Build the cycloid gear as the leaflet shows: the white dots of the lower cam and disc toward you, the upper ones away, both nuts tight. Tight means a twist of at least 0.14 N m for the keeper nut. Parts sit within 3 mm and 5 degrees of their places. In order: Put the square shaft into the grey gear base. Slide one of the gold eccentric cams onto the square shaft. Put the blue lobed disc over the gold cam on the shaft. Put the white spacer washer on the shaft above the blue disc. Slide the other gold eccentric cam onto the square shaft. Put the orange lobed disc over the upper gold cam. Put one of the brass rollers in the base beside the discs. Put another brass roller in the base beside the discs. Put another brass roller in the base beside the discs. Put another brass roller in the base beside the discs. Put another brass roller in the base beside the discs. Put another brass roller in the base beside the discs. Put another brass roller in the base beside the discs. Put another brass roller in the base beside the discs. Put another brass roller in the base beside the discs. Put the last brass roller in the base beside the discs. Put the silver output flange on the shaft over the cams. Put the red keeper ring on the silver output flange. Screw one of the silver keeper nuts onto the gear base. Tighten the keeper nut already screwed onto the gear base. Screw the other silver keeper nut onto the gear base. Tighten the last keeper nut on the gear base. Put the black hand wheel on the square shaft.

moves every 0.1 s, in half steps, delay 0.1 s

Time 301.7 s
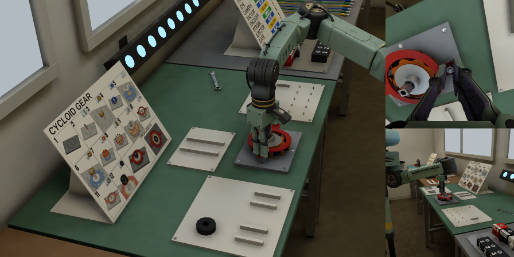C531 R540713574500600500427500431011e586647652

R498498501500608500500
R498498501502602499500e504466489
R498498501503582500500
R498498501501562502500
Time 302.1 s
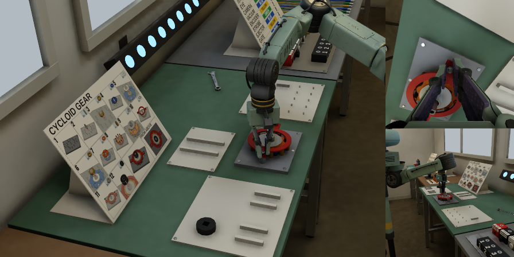C531 R540713574501600500400501502011e587641651

R498498501501532502500
hold
R500498503500502500500
hold
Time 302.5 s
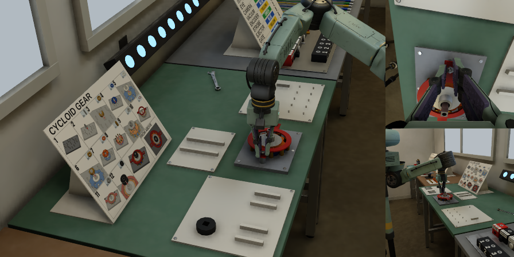C531 R540713574500600500403500522011e587638650

R500498503500500500514
R498498501501498502508
hold
hold
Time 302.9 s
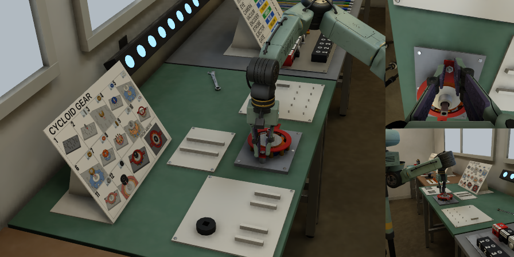C531 R540712574500600500403500523019e587638650

R500500500500496500500
R500500500500478500500
R500500500500454500500
R500500500499426498500e497520505
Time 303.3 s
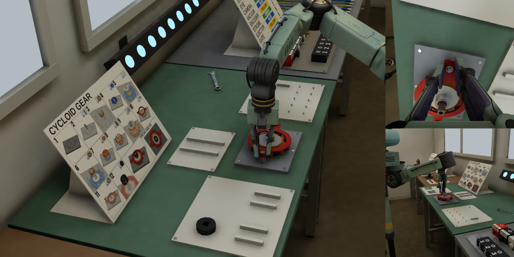C531 R540712574500600500401500511019e587639650

R500500500499404498500
R500500500500396500500
R500502500500396500500e495526507
R500500500500394500500
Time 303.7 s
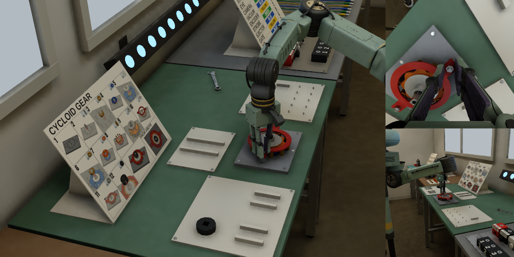C531 R540712574500600500418500443019e586645652

R500500500500394500500e495524504
R500500500500396500500
R500500500500394500500e496520501
R500500500500394500500
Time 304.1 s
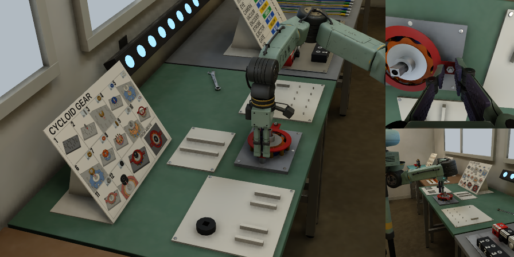C531 R540712574500600500484500401019e585650653

R500500500501392502500e494522500
R500500500500396500500
R502500499500392500500e496514498
R500502500500394500500
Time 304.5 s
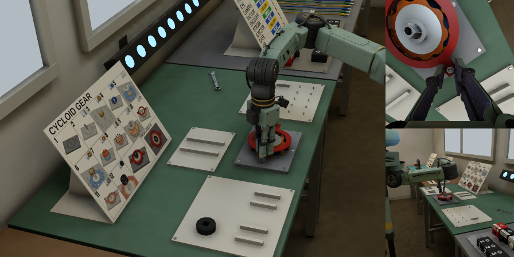C531 R540712574500600500560500420019e584656653

R500502500500394500500
R500500500500394500500e496516498
R500500500500394500500
R500500500500394500500e497514500
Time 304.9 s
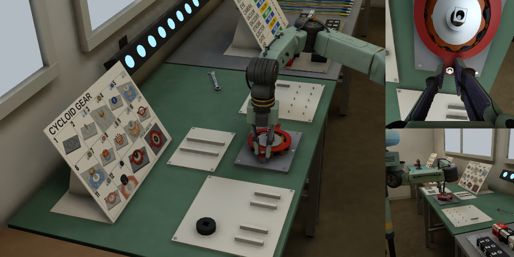C531 R540712574500600500599500488019e584659653

R500500500500394500500
R500500500500394500500e496510495
R500500500500396500500
R500498500500396500500e497510497
